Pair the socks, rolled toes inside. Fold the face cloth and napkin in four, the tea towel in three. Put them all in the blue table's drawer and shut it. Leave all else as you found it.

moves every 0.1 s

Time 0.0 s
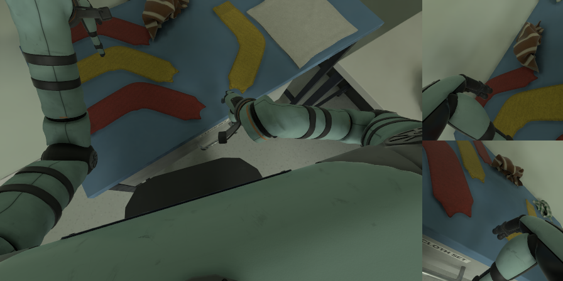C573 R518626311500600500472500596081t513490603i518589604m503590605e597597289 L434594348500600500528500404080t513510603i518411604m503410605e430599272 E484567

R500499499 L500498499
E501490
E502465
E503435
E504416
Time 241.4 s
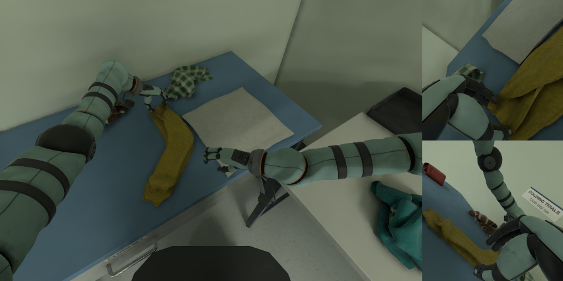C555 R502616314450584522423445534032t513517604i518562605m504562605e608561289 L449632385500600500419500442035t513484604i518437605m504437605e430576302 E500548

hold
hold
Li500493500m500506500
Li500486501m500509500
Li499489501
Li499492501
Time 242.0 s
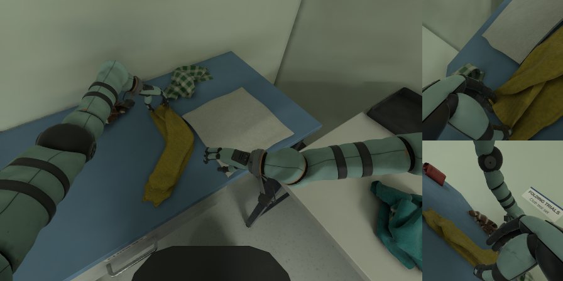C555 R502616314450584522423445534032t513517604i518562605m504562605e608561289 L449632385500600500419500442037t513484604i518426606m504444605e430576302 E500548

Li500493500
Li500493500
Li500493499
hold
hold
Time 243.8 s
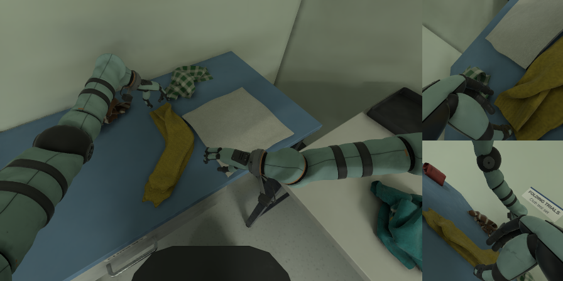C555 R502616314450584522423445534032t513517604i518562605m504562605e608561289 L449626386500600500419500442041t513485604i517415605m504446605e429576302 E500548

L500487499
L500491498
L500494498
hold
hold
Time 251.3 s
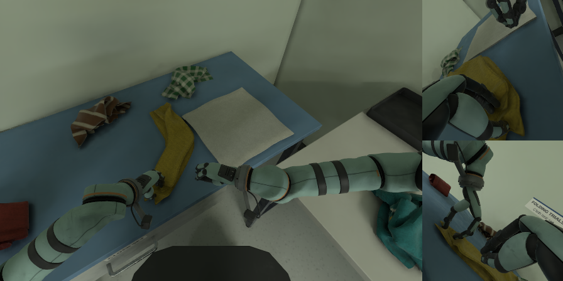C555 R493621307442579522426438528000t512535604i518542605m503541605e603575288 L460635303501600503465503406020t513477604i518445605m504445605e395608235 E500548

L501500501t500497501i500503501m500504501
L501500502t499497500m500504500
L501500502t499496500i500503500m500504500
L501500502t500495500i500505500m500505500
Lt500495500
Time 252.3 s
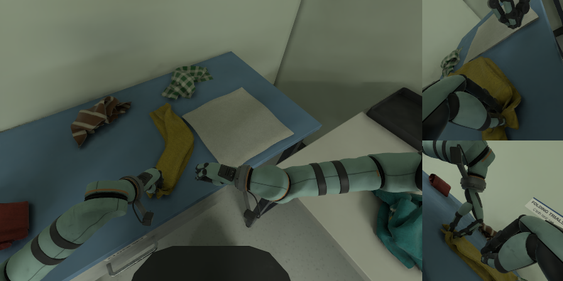C555 R493621307442579522426438528000t512535604i518542605m503541605e603575288 L461635305501600503465504406000t512468606i518455606m504456605e396608236 E500548

L500501499t500491499i500506499m500505500
Lt500494498i500503499m500501499
Lt501486495i499508497m500503498
Lt502477492i498513494m500507496
Lt503473490i498516493m501509496
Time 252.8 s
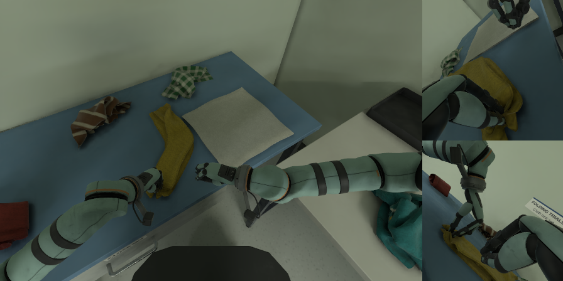C555 R493621307442579522426438528000t512535604i518542605m503541605e603575288 L461635305501600503465503406000t512467606i518458605m503458605e396608236 E500548

hold
hold
hold
hold
hold
hold
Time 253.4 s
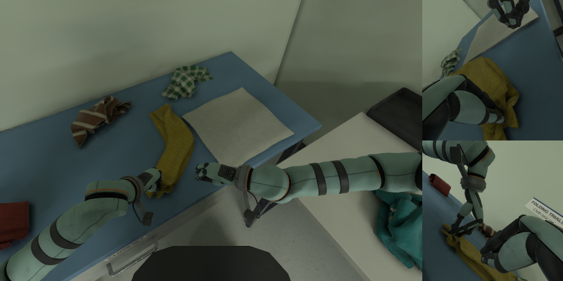C555 R493621307442579522426438528000t512535604i518542605m503541605e603575288 L461635305501600503465503406000t513466606i516461604m505458606e396608236 E500548

L500501499500500499500
hold
L500499500498500501500
L501496500496500502500
L501492501493500502500e502499519
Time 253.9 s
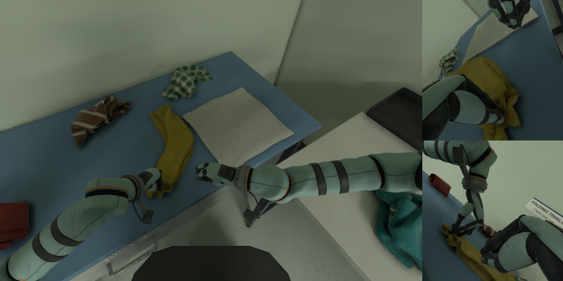C555 R493621307442579522426438528000t512535604i518542605m503541605e603575288 L461634305500600501465500406000t513466606i516461604m505458606e396608238 E500548

L501489503490500503500
L502489504488500504500
L503490504488500505500
L503491504487500505500
L502492505487500505500
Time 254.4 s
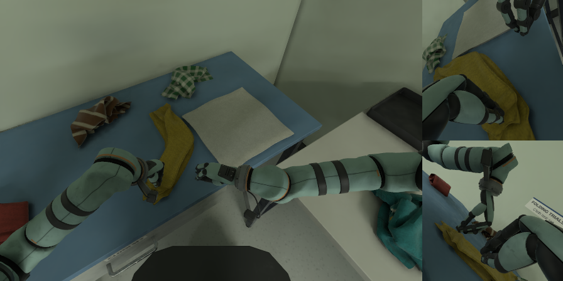C555 R493621307442579522426438528000t512535604i518542605m503541605e603575288 L461630306493598481466480408000t511465605i516461604m505460605e400607254 E500548

L502493506487500505500
L503495506487501505500
L503496506487500505500t502497499i501498501m498498500
L503496506487500504500t502498499
L503497506487500504500
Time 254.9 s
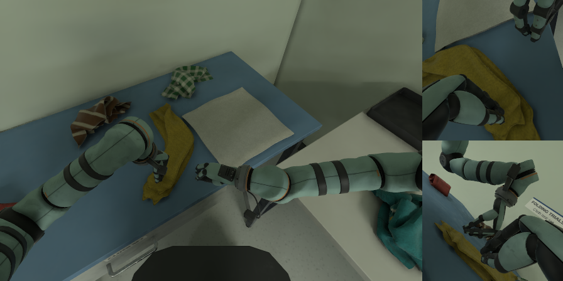C555 R493621307442579522426438528000t512535604i518542605m503541605e603575288 L462627309484589458469455416000t511465606i517459605m504459605e403600271 E500548

L502499507487500505500t502492497i500503499m500502499
L502500508487500505500t502493498i500503499m500502500e510486523
L503500508488500504500t501496499i500501500m500501500
L504501507488500504500
L504502507488500505500t501497499
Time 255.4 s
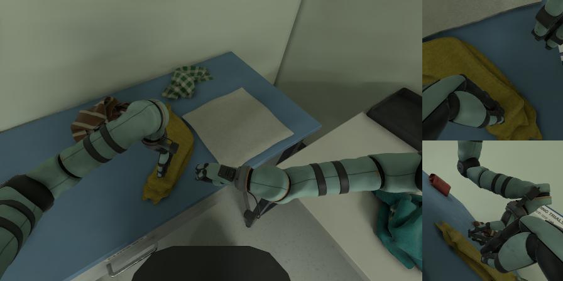C555 R493622307442579522426438528000t512535604i518542605m503541605e603575288 L464628313476572435475431432000t512465605i518458605m503459605e408591284 E500548

L503504507488500504500
Ri500498499 L502507507489500504500e513489516
L502507504492500503500e511491513
L501505502495500502500e509497507
L500502501497500501500
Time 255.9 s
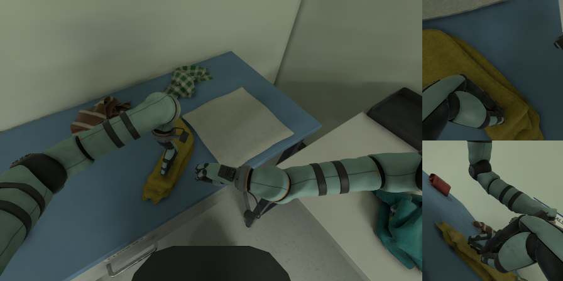C555 R493621307442579522426438528000t512535604i519542605m503541605e603575287 L465631316471557423480418447000t511466605i518458605m503459605e414586292 E500548

hold
Lt501496499
R500499499
hold
hold
hold
hold
hold
hold
hold
hold
Ri499497499
Lt501497499
Rt501504499
Rt501503499
Lt501496499
hold
hold
hold
hold
hold
hold
hold
Ri500498499
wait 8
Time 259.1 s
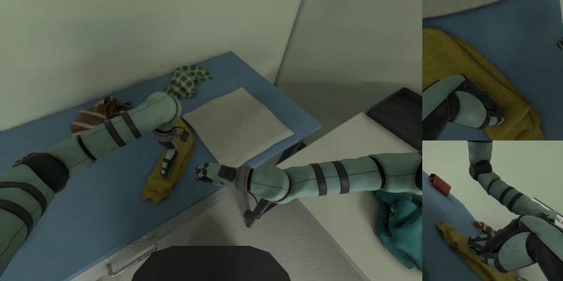C555 R493622307442579522426438528000t512535604i519542605m503541605e603575287 L465631316471556422480417448000t511466605i518459605m503459605e415586292 E500548

L500496498503500499500t501497499
L500492498505500498500t501502500i501494501m500494501
L499488497507500497500t501514500i501482502m500484501
L498485496510500497500t501523500i502474501m500476501
L498484496511499496500t500521499i500478500m500482499
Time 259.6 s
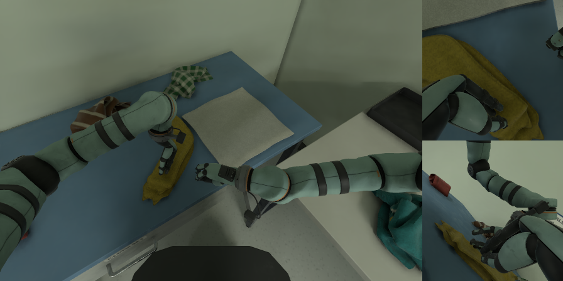C555 R493622307442579522426438528000t512535604i519542605m503541605e603575287 L465627315473566430477425438019t512477605i519445608m503445606e410586290 E500548

L499486495512500495500t500513499i499485498m500487499
L499489495512500495500i499494498
L498491495512500496500e492511486
L497494495512500496500
L498497494512500496500
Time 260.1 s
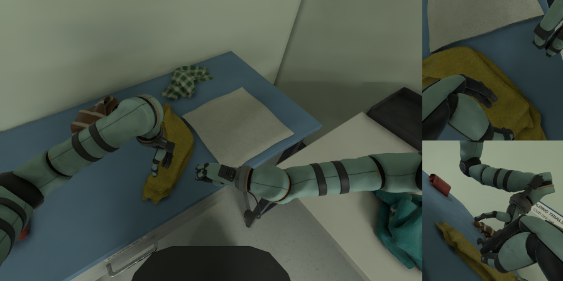C555 R493621307442579522426438528000t512535604i519542605m503541605e603575288 L464622314480583447471444422045t512490604i518432606m503432605e404590282 E500548

Ri499497499 L498499493512500496500
L498499493511500495500
L498498493512500495500
L498499492512500496500
L498500492512500496500e498517473
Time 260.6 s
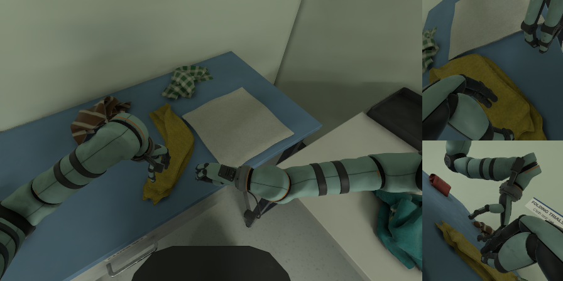C555 R493621307442579522426438528000t512535604i518542605m503541605e603575288 L463622312488593466468464413045t512490604i518432606m503432605e400598270 E500548

L498500492512500496500e498517470
L497501492512500496500e496514470
L497502491512500496500
L497502492512500496500
L497502492511500496500
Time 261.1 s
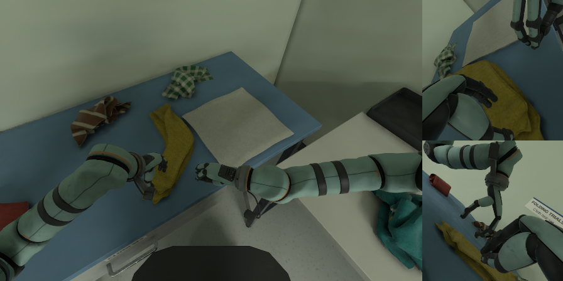C555 R493622307442579522426438528000t512535604i518542605m503541605e603575288 L462624308497599490466490407045t512490604i518432606m503432605e397605254 E500548

L498502493509500497500
L499501495506500498500
L500500497503500499500
hold
hold
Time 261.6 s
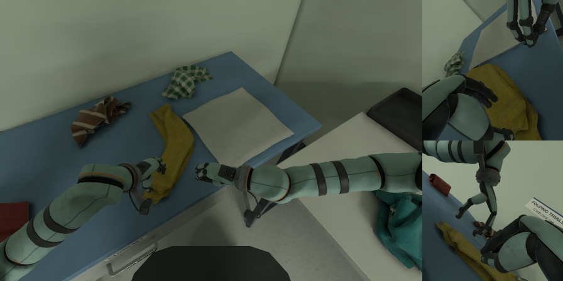C555 R493622307442579522426438528000t512535604i518542605m503541605e604575288 L462625307500600500465500406045t512490604i518432606m503432605e395606246 E500548

Ri500498499 L500501499
L499503498
L499504497
L499506497501500500500
L499508497
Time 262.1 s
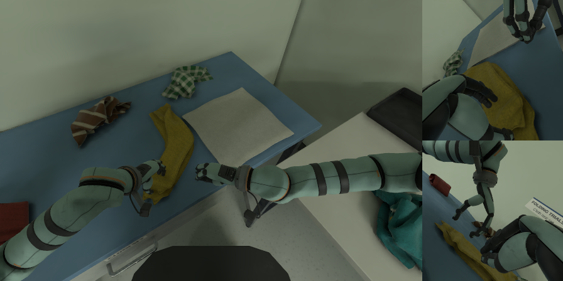C555 R493622307442579522426438528000t512535604i519542605m503541605e603575288 L461628306500600501465501406045t512490604i518432606m503432605e395606244 E500548

L499508497501501500500
L500508498
L500509499501500499500
L500509499
L500507499501500500500
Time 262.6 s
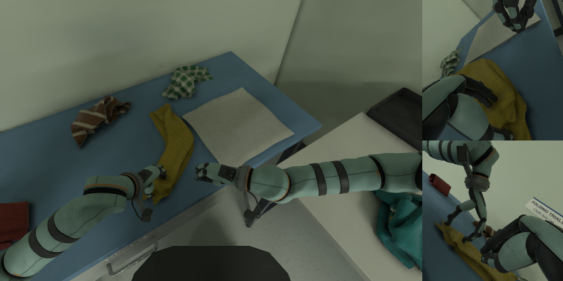C555 R493622307442579522426438528000t512535604i519542605m503541605e603575288 L461633305501600502465502406045t512490604i518432606m503432605e394606240 E500548

L500505499501500500500
L500503499
L500501499
Li500499500
Lm500499500
Lt501500500
Lt501497500i500503500m500502500
L501500500t500495500i500505500m500504500
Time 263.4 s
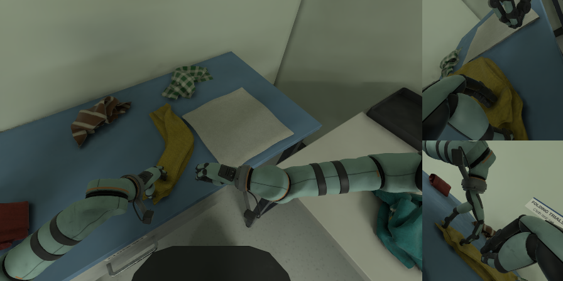C555 R493622307442579522426438528000t512535604i519542605m503541605e603575288 L461635306501600503465503406045t513489604i518432605m503432605e394606239 E500548

L501501501t500495500m500505500
L501501501500500500500t500495500i500505500m500504500
L501500501t500496500i500505500m500504501
Ri499497499 L500501501t500496500i500505500m500504501
L500501501t500496500i500506500m500505500
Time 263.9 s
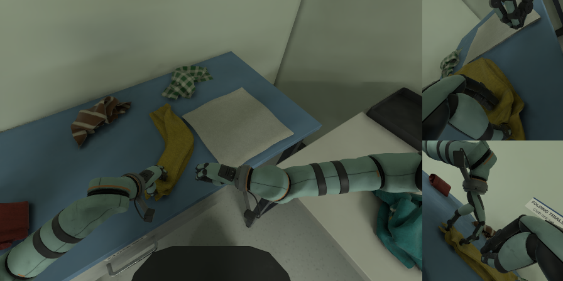C555 R493622307442579522426438528000t512535604i519542605m503541605e603575288 L461635307501600503465504406034t513484605i518438606m503437605e395607240 E500548

L501501501t500496500i500506500m500505500
L501501501t500496500i500506500m500505500
L500501501t500496500i500506500m500505500
L500501501t500495500i500506500m500505500
L501501501t500495500i500507500m500505500
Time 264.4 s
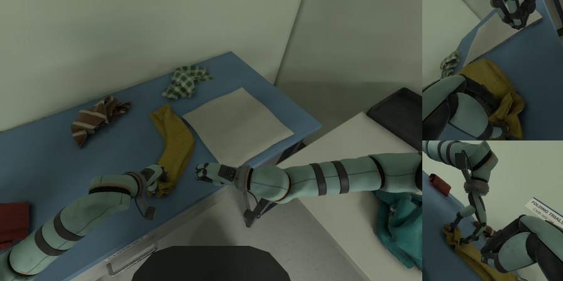C555 R493622307442579522426438528000t512535604i518542605m503541605e603575288 L462635308501600504465504406020t513478605i518445606m503445605e395607241 E500548

L501502501t500495500i500507500m500505501
L500502501t500495500i500507499m500505500
L500502501t500495500i500508499m500505500
L501502501t500494500i500507500m500505500
Lt500494499i500506499m500505500
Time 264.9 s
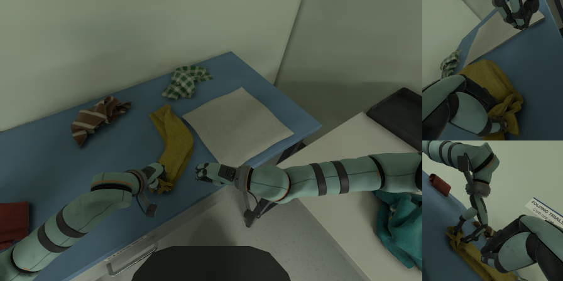C555 R493622307442579522426438528000t512535604i518542605m503541605e603575288 L462635309501600504465504406006t512473605i518454606m503453605e396607242 E500548

L500502500t500493499i500507498m500505500
Lt501492499i500502499m500505500
L500502499t501497499m500505500
Lt501492498i499504499m500502499
Lt502481493i498511496m501505497
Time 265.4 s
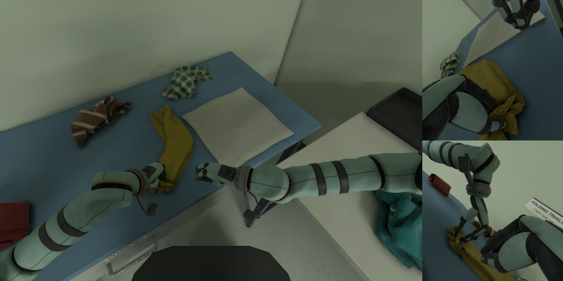C555 R493622307442579522426438528000t512535604i518542605m503541605e603575288 L462635310501600504465504406003t512472605i518456606m503457605e396607242 E500548

Lt504472488i498517492m501507495
Rt500502499 Lt504469486i498519491m501509496
Ri500498499
hold
Ri500498500 Lt504468485m500509495
hold
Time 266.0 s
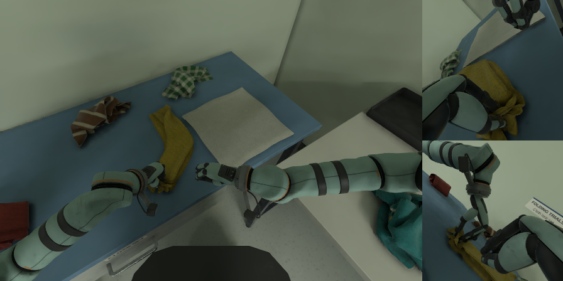C555 R493622307442579522426438528000t512535603i519542605m503541605e603575288 L462635310501600503465504406001t512471605i518458605m504458605e396607242 E500548

L500499499498500501500
Rt501503500 L500497500496500502500
L501493502493500502500
Ri499498499 L502489503490500503500
L502489503488500504500
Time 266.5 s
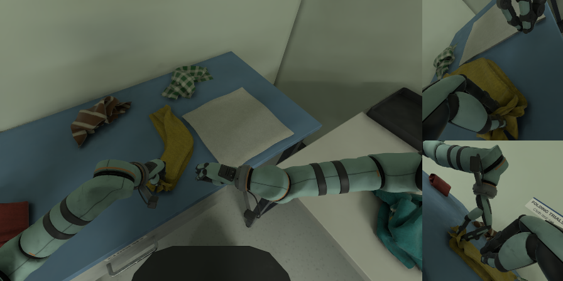C555 R493622307442579522426438528000t512535604i519542605m503541605e604575288 L463633310498600495465495407001t512471605i518458605m503458605e398607249 E500548

L502490503488500505500
L502491504488500505500m501509495
L502492505488500505500
L503493505488500505500
L503494505488500505500
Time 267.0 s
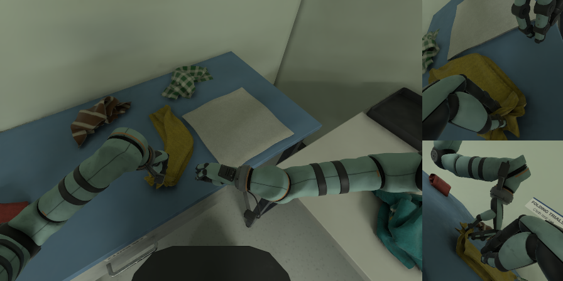C555 R493622307442579522426438528000t512535604i518542605m503541605e603575288 L463629312489596472467470410000t512471605i518459605m504458605e403603265 E500548

L502495506488500504500
L502496506489500504500
L502497504492500503500
L501498502494500502500
hold
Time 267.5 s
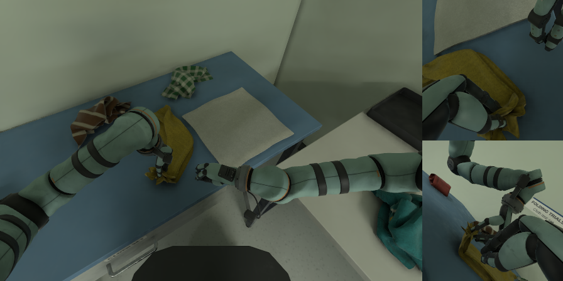C555 R493622307442579522426438528000t512535604i518542605m503541605e603575288 L464627314483587455469451418000t512471605i518459605m504458605e405597276 E500548

hold
hold
hold
L501499500498500501500
L501499502495500502500
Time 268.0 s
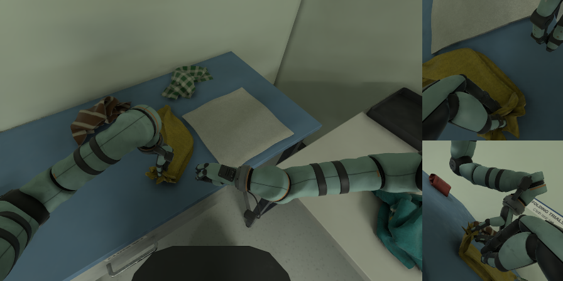C555 R493622307442579522426438528000t512535604i518542605m503541605e604575288 L464627314481585451470448420000t512471605i518459605m504458605e405596277 E500548

L502500505492500503500e508494513
L502500507490500503500e511492516
L503500508489500504500e511489519
L503501508488500505500e513487519
L502501508488500504500
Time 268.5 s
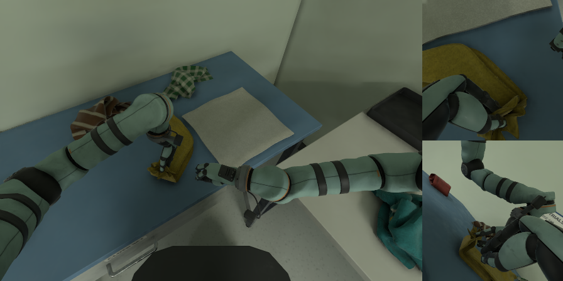C555 R493622307442579522426438528000t512535604i518542605m503541605e603575288 L465628318475571434475430433000t512471605i518459605m504458605e411591286 E500548

L502502508488500504500
L502505508489500504500
Ri500498499 L501507507490500504500
L501506505492500503500e513492511
L501504503495500502500e508492509
